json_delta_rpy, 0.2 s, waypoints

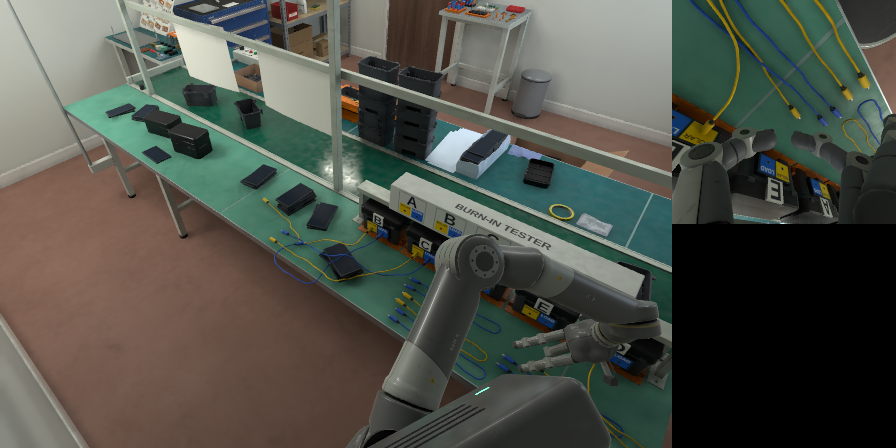R -106 -585 855, 22 -12 -97, 73 67 8, 17, tips 0 -21 158, 30 125 157, 0 19 160, -30 124 157. Base. Camera -42 220 1868, 49 -55 -68, -76 -65 -3

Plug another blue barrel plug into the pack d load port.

{"arm": {"position": {"x": 29.9, "y": 11.1, "z": -1.9}, "rotation": {"roll": -0.3, "pitch": 0.3, "yaw": 16.2}, "thumb": {"thumb_x": 0.0, "thumb_y": 0.6, "thumb_z": 0.1}, "index": {"index_x": 0.0, "index_y": -0.6, "index_z": 0.6}, "middle": {"middle_x": 0.0, "middle_y": -0.3, "middle_z": -0.2}, "ring": {"ring_x": 0.0, "ring_y": -0.3, "ring_z": 0.4}}}
